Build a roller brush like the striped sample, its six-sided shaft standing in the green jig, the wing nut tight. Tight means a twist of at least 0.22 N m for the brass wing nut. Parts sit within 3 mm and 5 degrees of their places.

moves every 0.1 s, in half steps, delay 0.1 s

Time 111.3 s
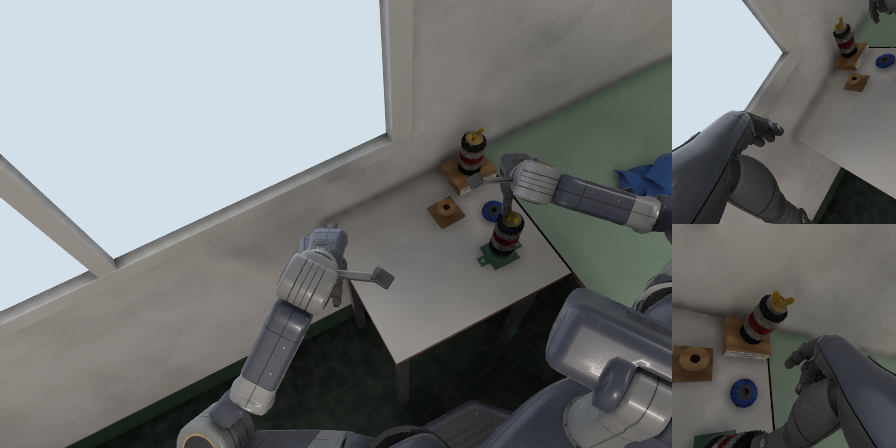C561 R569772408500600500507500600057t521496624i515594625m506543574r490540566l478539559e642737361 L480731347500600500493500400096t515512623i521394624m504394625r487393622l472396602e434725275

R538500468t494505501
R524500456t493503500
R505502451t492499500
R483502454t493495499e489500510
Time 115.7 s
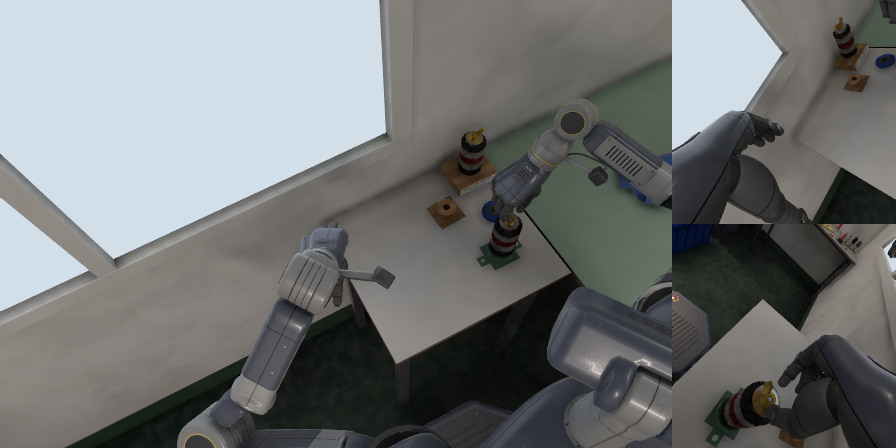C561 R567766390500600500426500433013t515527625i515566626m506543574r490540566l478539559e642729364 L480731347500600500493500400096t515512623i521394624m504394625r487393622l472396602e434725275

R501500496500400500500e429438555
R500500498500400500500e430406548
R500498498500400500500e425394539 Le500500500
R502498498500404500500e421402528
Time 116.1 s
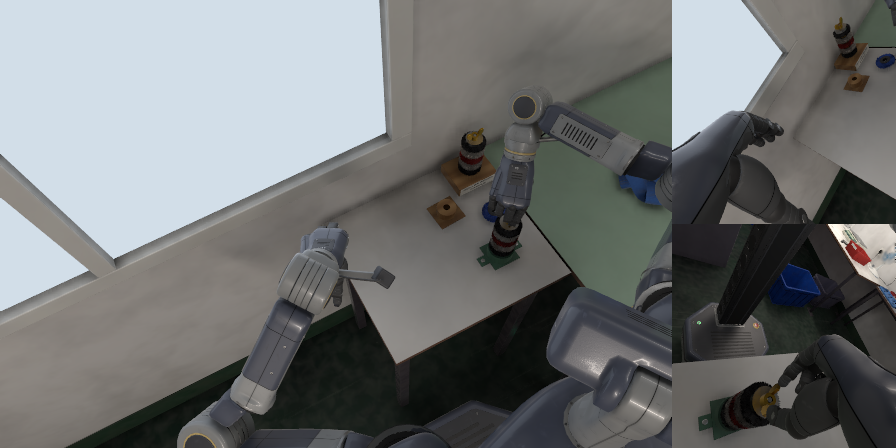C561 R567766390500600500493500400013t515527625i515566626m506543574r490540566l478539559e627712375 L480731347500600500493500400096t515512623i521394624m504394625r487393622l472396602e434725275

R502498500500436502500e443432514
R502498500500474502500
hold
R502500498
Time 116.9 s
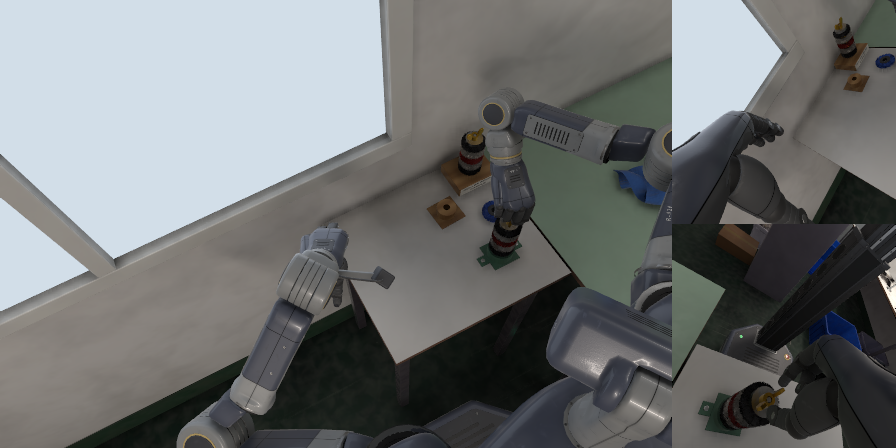C561 R567766390500600500522500403013t515527625i515566626m506543574r490540566l478539559e621705377 L480731347500600500493500400096t515512623i521394624m504394625r487393622l472396602e434725275

R502500498500490500500
R502500498500474500500
R502506498502476498500
R500520498502498500500
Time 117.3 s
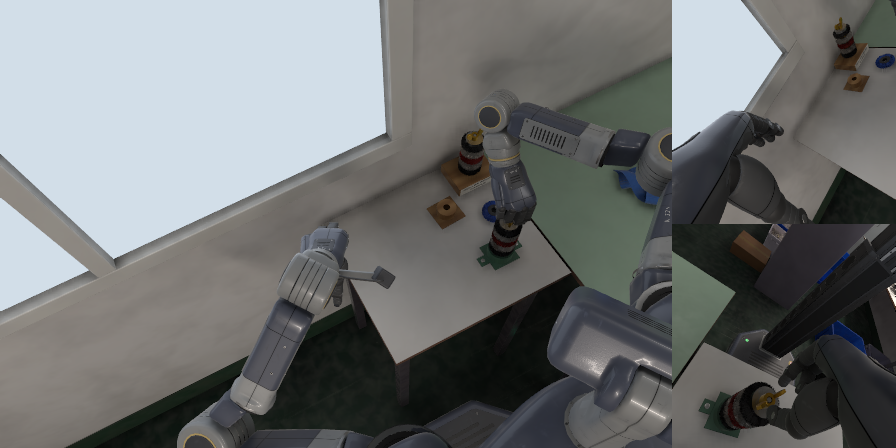C561 R568766390500600500534500406013t515527625i515566626m506543574r490540566l478539559e620708377 L480731347500600500493500400096t515512623i521394624m504394625r487393622l472396602e434725275

R500522498500532500500e516516496
R502512498500572500500e543514490
R502502498500594500500e566514478
R502500498500600502500t501500499e577512471
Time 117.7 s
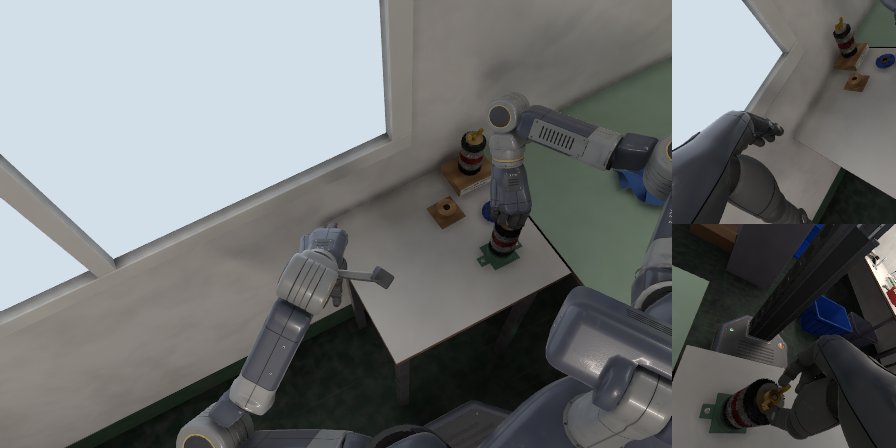C561 R567770390501600500489500401013t514527625i515566626m506543574r490540566l478539559e628711375 L480731347500600500493500400096t515512623i521394624m504394625r487393622l472396602e434725275

R502500498500602502500
R500498500500604500500t502501499e584506454
R500498500500602500500e581494448
R502498498500602502500t503501500i500500499
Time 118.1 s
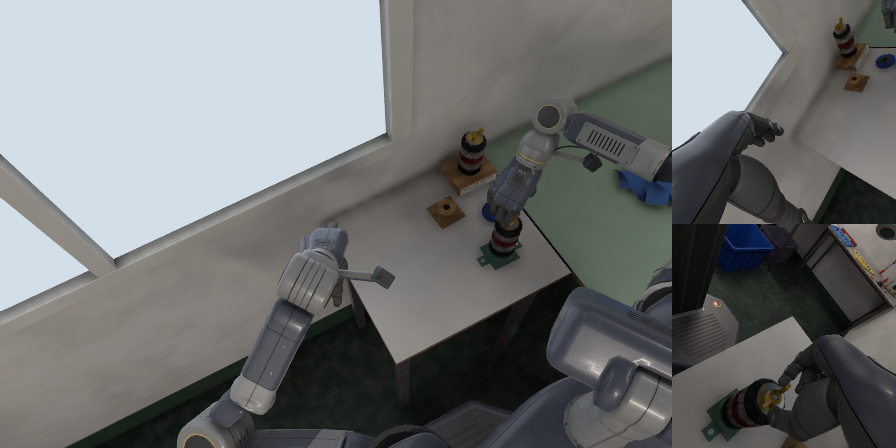C561 R567770391501600500429501430013t514527624i515567626m506543574r490540566l478539559e641713368 L480731347500600500493500400096t515512623i521394624m504394625r487393622l472396602e434725275

R502498498502602502500e570482439
R500498500502602500500e557456443
R500498498500594502500e536440454
R500498498500580502500t502505499i500495499m500500499r500500499l501500499
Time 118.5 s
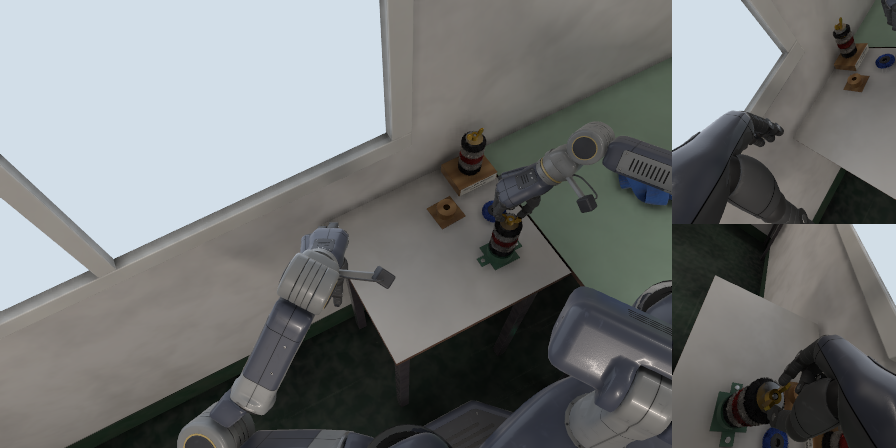C561 R567770391501600500400501499013t514527624i515567625m506544574r490540566l478539559e656707355 L480731347500600500493500400096t515512623i521394624m504394625r487393622l472396602e434725275

R500498498502566500500t502510498i501490498m500500497r500500497l501500497
R500498498502542500500t503513497i502487497
R500496498500516502500i501488497m500500497r500500497l501500497e499488496
R502498500t504509498i500492498m500500497r500500497
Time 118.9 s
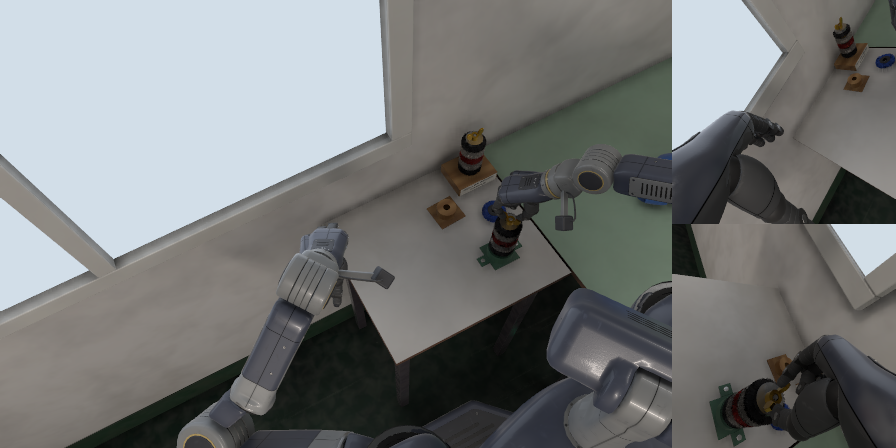C561 R567770391501600500407500538008t511530623i517563625m506544571r491540563l479539557e657693350 L480731347500600500493500400096t515512623i521394624m504394625r487393622l472396602e434725275

R502498500t505506499i500496499m500500497l500500498
Rt504503500i499498500m500500497r499500497l500500498
Rt504501500i499500500m500500497r499501498l500501499e502510502
Rt504500500i499501500m500500499e508536501
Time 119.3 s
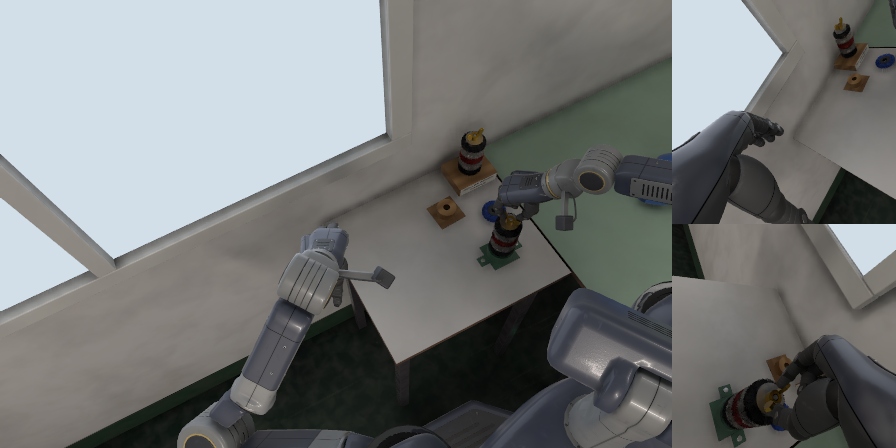C561 R567770391500600500407500538008t511530624i516563625m506544567r490540560l479539554e658695349 L480731347500600500493500400096t515512623i521394624m504394625r487393622l472396602e434725275

Rm500500501r500501501l500501501e516562498
Rt504500500i499501500m500500503r500500502l500500502e516572496
Ri499501500m500500503r500500503l500500503e510572497
Rt504499501m500500503e502574498
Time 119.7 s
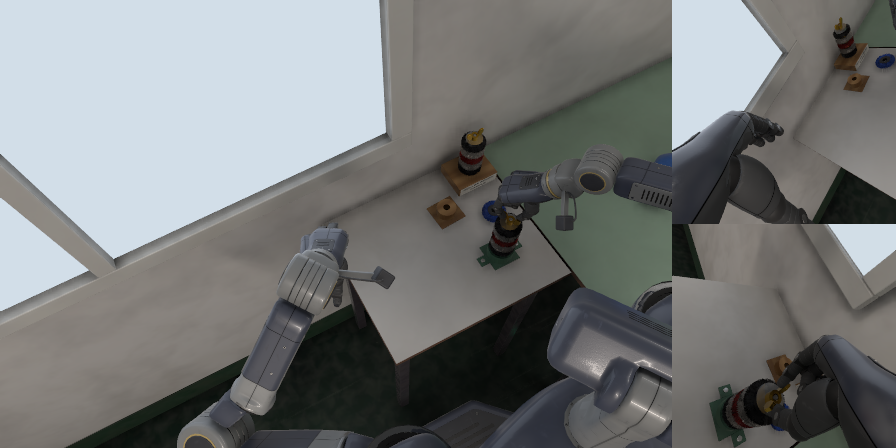C561 R567770391500600500407500538009t511529623i516564625m506544569r490541562l479540556e661710348 L480731347500600500493500400096t515512623i521394624m504394625r487393622l472396602e434725275

Ri499501500r500500502e499574496
Rm500500502l501499501e495574495
Ri499502500m500500502e495548497
Rr500500501l500500501
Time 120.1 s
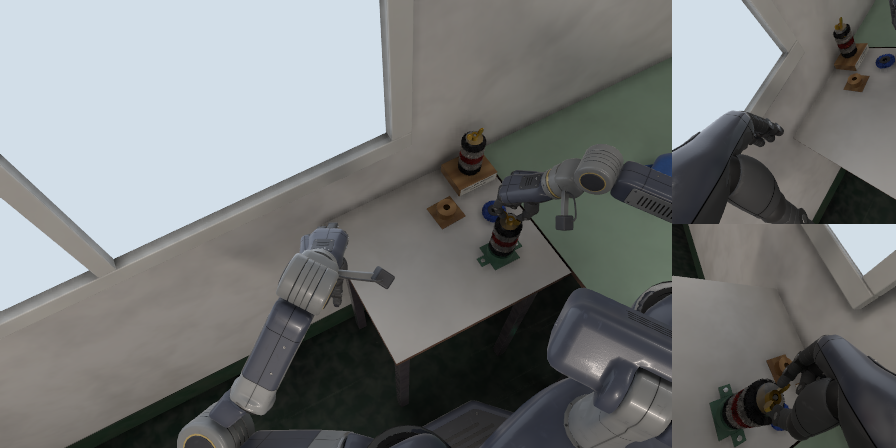C561 R567770391500600500408500538010t511529624i516564625m506543572r490541564l479539558e661724347 L480731347500600500493500400096t515512623i521394624m504394625r487393622l472396602e434725275

hold
hold
R500500498500538500500e497520496
R500500498500574498500m500500501e485564496
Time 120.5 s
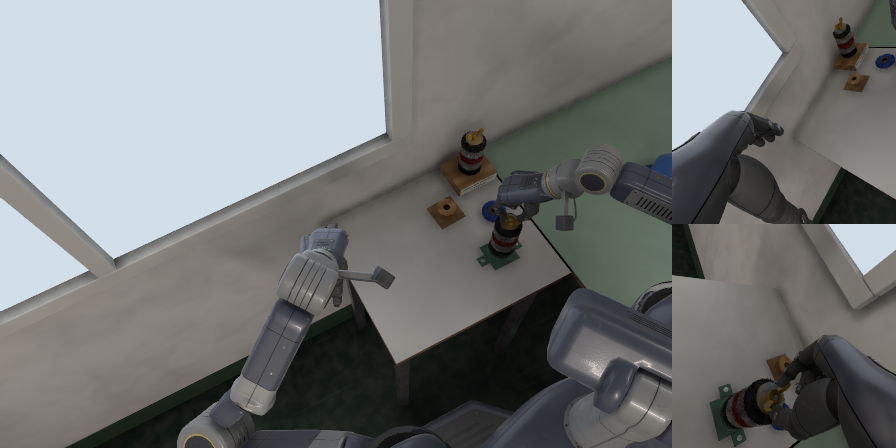C561 R567770391500600500412500548010t511529624i516564625m506543572r490541564l478539558e661726346 L480731347500600500493500400096t515512623i521394624m504394625r487393622l472396602e434725275

R500500500502590500500e460602504
R500500502502596500500e443588522
R502498502502572500500r500499501
R502498502502534500500
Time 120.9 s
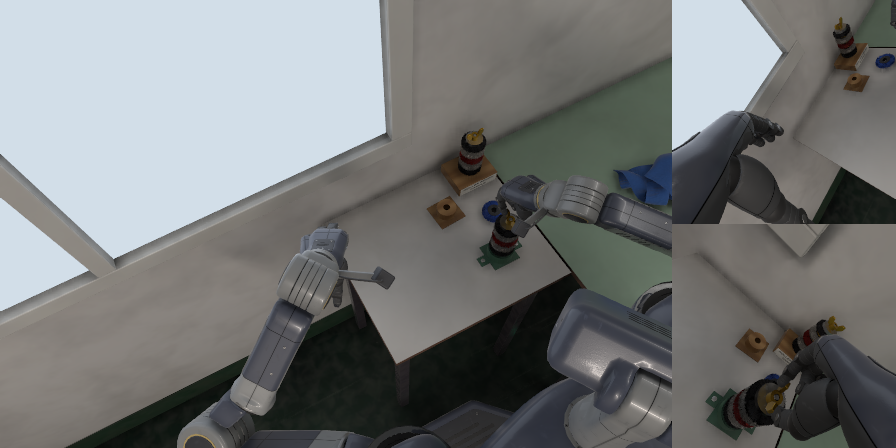C561 R567770391500600500456500590010t508528624i517564625m506543573r490541565l478540558e652743349 L480731347500600500493500400096t515512623i521394624m504394625r487393622l472396602e434725275

hold
hold
R504498501500530500500
R504498501500558498500
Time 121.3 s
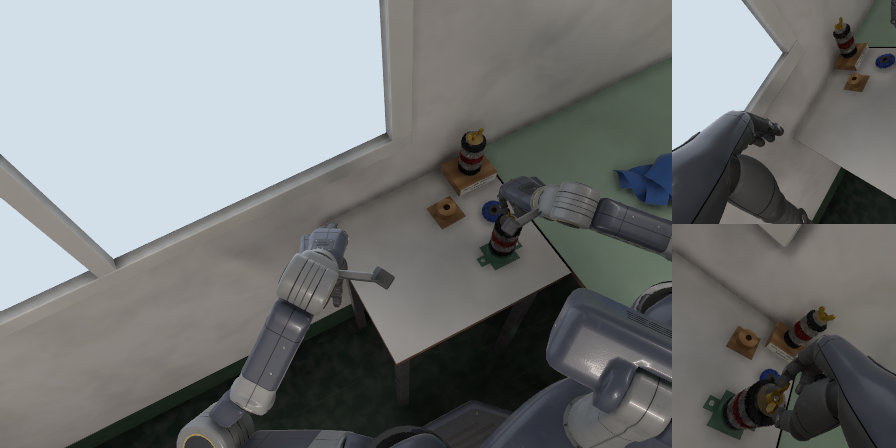C561 R567770391499600500468500595011t508528624i517564625m506543573r490540565l478540558e650744351 L480731347500600500493500400096t515512623i521394624m504394625r487393622l472396602e434725275

R504500499502568498500
R504498499502566500500e440502547
R504498499500542500500
R506498499500518498500
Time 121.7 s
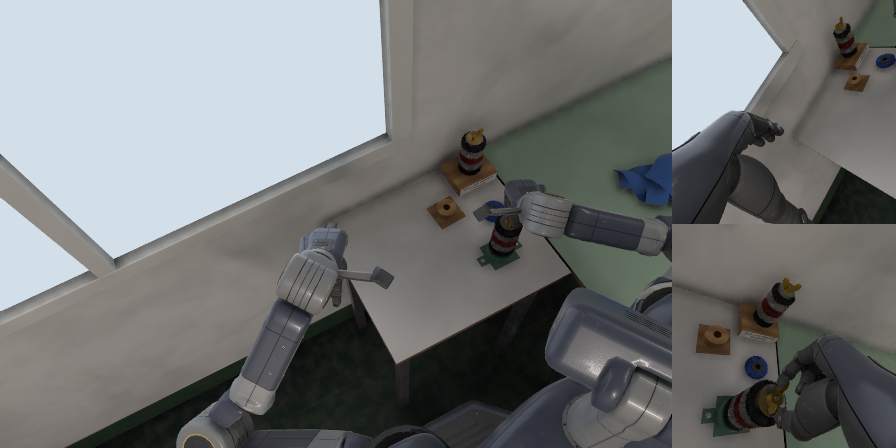C561 R567770391499600500509500600011t504528623i517564625m506543573r490540565l478540558e639745360 L480731347500600500493500400096t515512623i521394624m504394625r487393622l472396602e434725275

hold
hold
R506498499500486498500
R506496499500472498500
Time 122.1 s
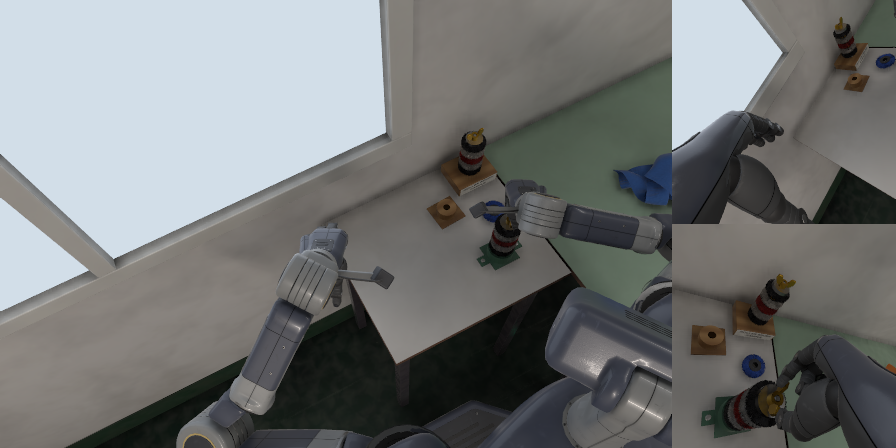C561 R567770391500600500506500600011t506528624i517564625m506543573r490540565l478540558e640745360 L480731347500600500493500400096t515512623i521394624m504394625r487393622l472396602e434725275

R506484497500466500500
R504472499500460500500e536478483
R502476500500436500500
R501490496500410498500
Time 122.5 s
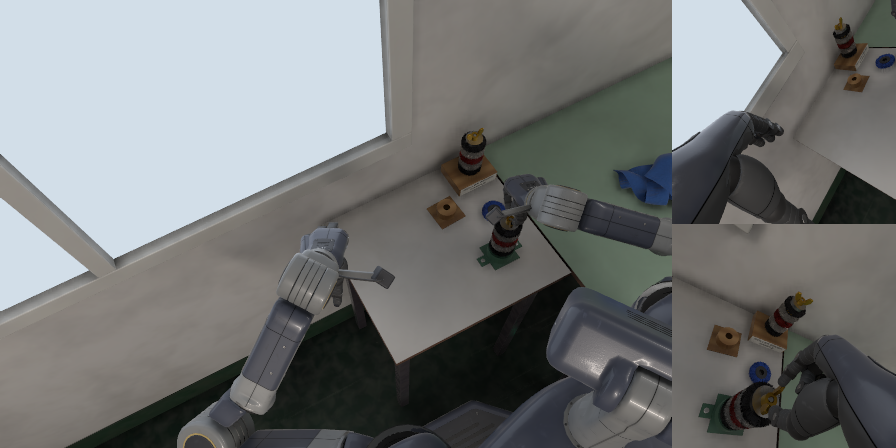C561 R567767391500600500471500596011t514528624i515566625m506543573r490540565l478540558e649742354 L480731347500600500493500400096t515512623i521394624m504394625r487393622l472396602e434725275

R501498496500400500500t501499500i500501501m500500501r500500501l500500501
R500498498500400502500t500499500
R498498500500400502500
R498496500500402502500
